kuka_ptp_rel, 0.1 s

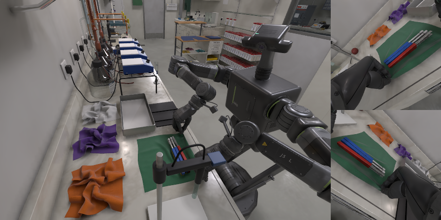R joints 109 15 -92 115 -119 90 -83, 443 37 26, 4 0 -100, 100 8 4, 0, tips 14 38 125, 21 47 124, 4 49 125, -12 47 122, -28 49 110. L joints 98 73 -80 133 64 -76 59, 441 260 27, 4 0 -100, -100 6 -4, 0, tips 14 -38 125, 22 -49 125, 3 -48 125, -13 -47 122, -28 -49 110. Torso joints 207. Base. Camera 675 561 547, -23 -79 -57, -96 26 2

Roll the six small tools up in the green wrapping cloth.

R: PTP_REL {A1 0.15, A2 -0.02, A3 0.19, A4 -0.39, A5 0.50, A6 0.00, A7 -0.46}
R: GRIP(0.4)
L: PTP_REL {A1 0.18, A2 -0.18, A3 0.17, A4 -0.39, A5 0.60, A6 -0.16, A7 -0.28}
